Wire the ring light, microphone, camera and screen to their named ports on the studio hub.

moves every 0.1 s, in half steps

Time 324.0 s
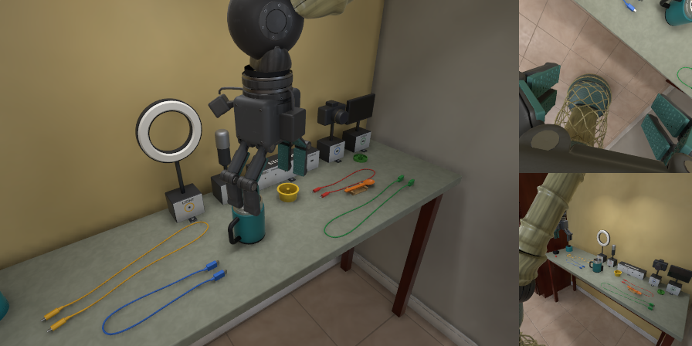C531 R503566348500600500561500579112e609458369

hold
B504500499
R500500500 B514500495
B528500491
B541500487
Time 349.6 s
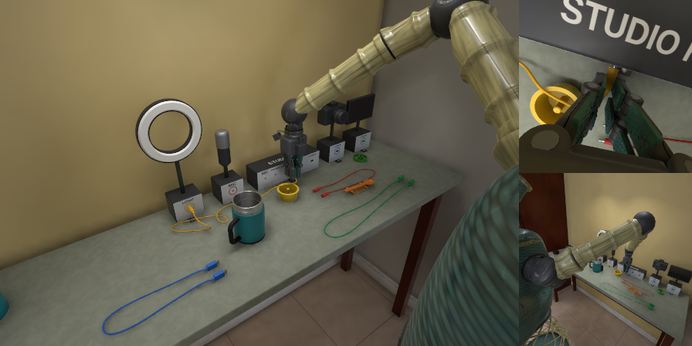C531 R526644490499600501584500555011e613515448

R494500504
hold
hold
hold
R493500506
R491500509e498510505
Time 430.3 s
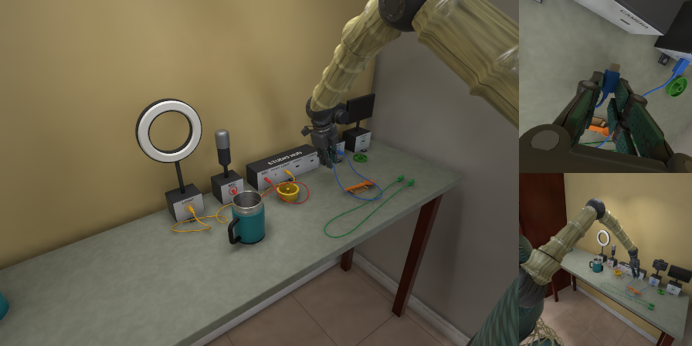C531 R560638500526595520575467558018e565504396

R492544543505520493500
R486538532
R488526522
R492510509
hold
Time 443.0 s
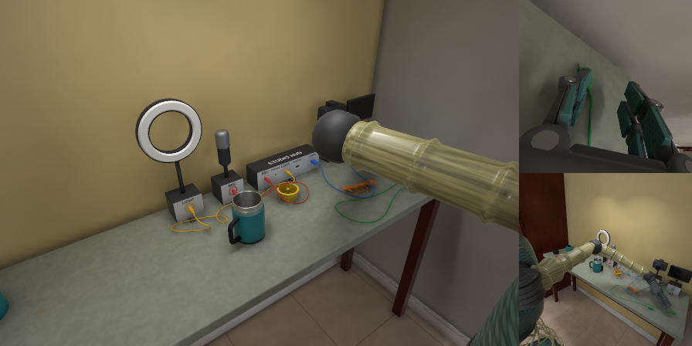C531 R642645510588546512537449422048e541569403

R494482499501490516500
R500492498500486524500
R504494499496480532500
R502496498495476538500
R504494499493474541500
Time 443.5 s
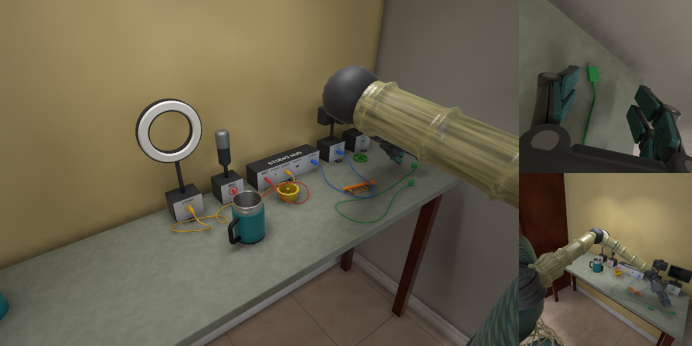C531 R641642509571566523560460431075e547544404

R504494499489470541500
R502494498483468540500e651346531
R500496498481468539500e665368530
R502494498477466538500e666396526
R502494498473466536500e666422524
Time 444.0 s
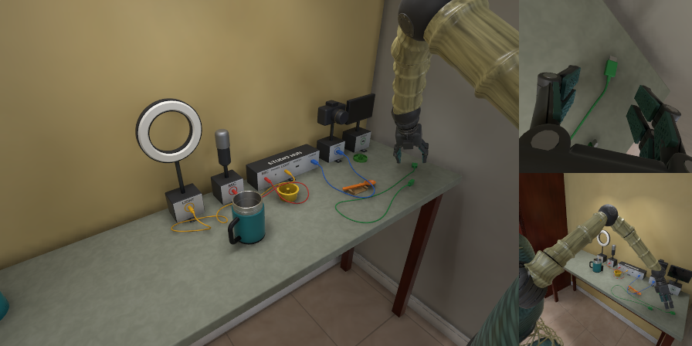C531 R642641509539588527586476454075e584508412

R502494498472464533500e673442523
R505496497468462533500
R507496495469464527500
R507496495472470521500
R503496496479478514500
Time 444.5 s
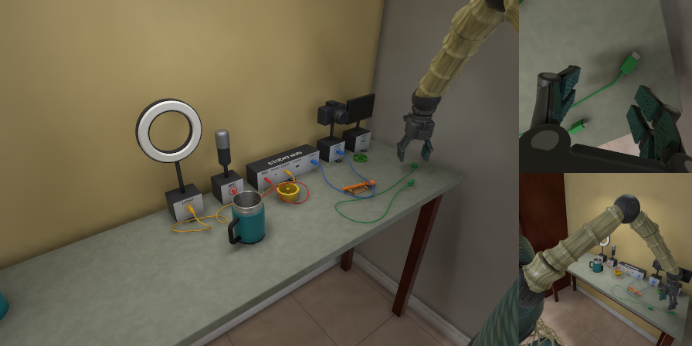C531 R642640508505600507600496492075e623500417

R500496498486486510500
R500498498493492505500
hold
hold
hold
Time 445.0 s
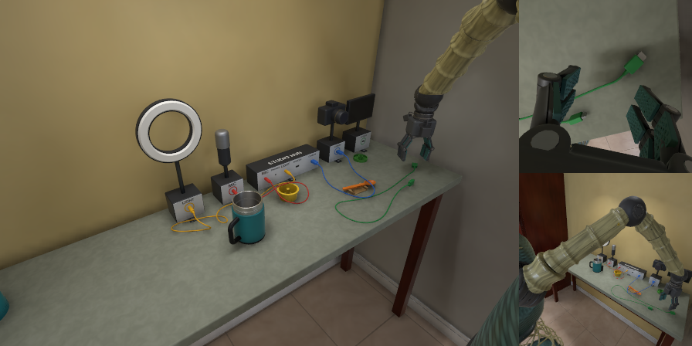C531 R642640508500600500600500499075e629501418

R506500501500506500500
R509500504498516500500
R517504509498528500500
R520506514500536500500
R524508514500540500500
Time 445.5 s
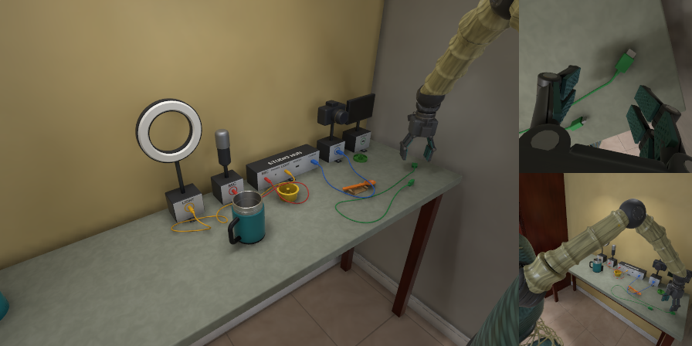C531 R646641510500600500598500480075e627504420

R522508514500540500500
R515508509500532500500
R509506506500520500500
R504502501500510500500
hold
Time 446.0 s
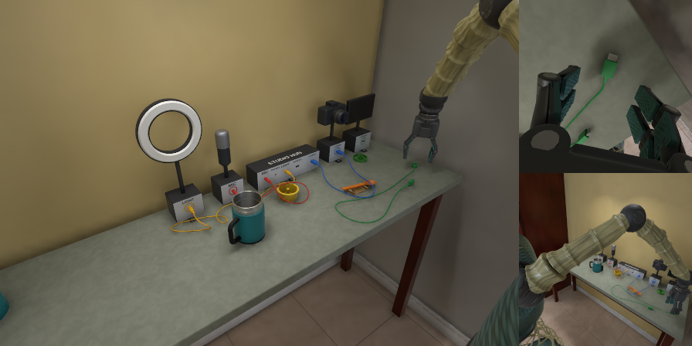C531 R650643512500600499590500457075e626508423

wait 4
R498498498
hold
hold
hold
R498514500502500498460
R496530501502500498460
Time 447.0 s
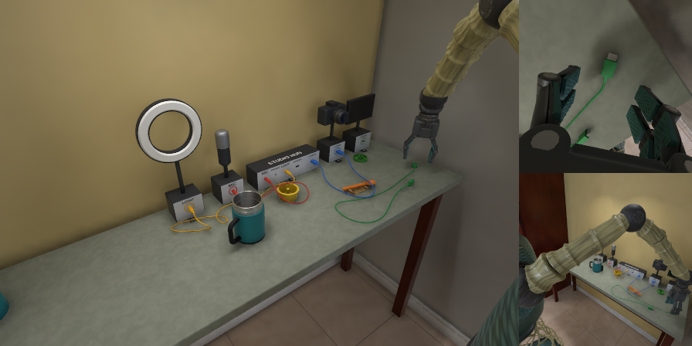C531 R650644512500600500590500457074e625508423

R496538499500500500460
R500536500500500500474e496524513
R502530498
R500522498
R498514498
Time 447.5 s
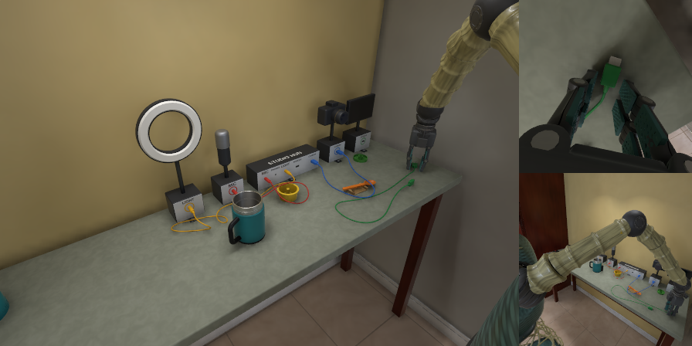C531 R650653512500600500590500457033e625514426

R500508500
hold
hold
R498500500500500500467
hold
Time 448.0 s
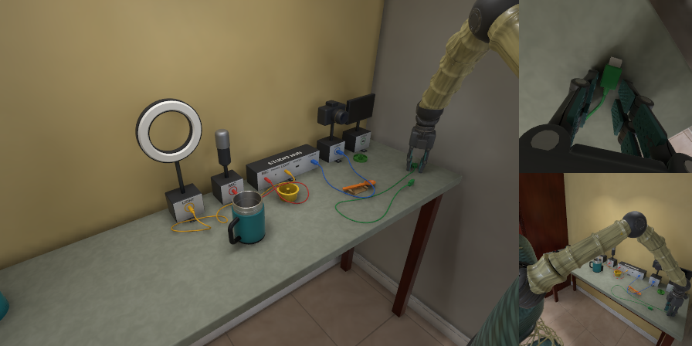C531 R650654512500600500590500457030e625515426

hold
hold
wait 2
R500488498
R500474498
R500456498500494500500
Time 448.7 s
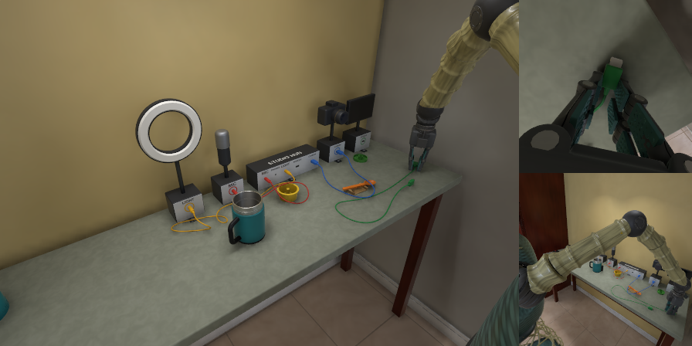C531 R650652512500600500590500457018e625513425

R498448500500486500500
R498458512500476500500
R495472530500468498500
R489486547500460498500
R481490558500454500500
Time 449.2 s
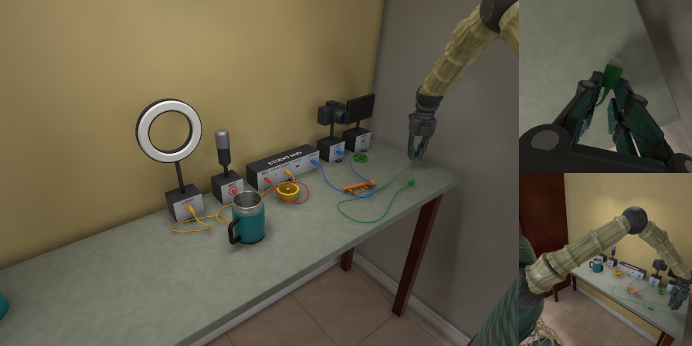C531 R648643518501600500598499480018e628511424

R465490561500448500500
R446488561500444500500
R432488559500440500500
R429488556502440500500
R435490547502446500500
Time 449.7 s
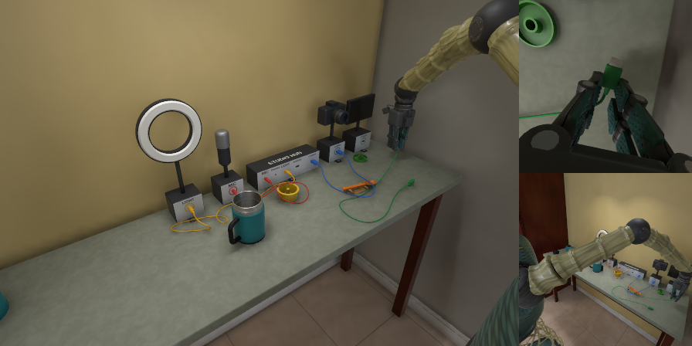C531 R634640535501600499595499533018e628522430

R442494540502456500500
R450506538500470500500
R461520538500482500500
R474524530502490500500
R484520520
